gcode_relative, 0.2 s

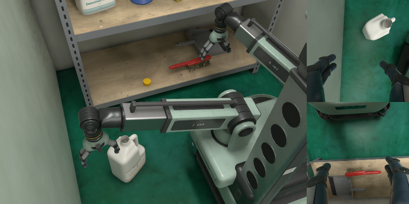R 483 23 397, 0 0 -100, 0 100 0, 126, tips 0 -75 146, 12 74 147, -12 74 147. L 95 688 419, 0 0 -100, 8 -100 0, 105, tips 0 62 146, 12 -60 147, -12 -60 147. Camera -480 667 1424, 59 -19 -78, -32 -95 -1

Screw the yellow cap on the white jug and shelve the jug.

T2 G91 G1 X36.7 Y-23.4 Z-17.3 A0.0 B0.1 C5.5 S89.4
T2 M100 (thumb) 0.0 -3.4 0.7
T2 M100 (index) 0.0 5.6 0.7
T2 M100 (middle) 0.0 5.6 0.7
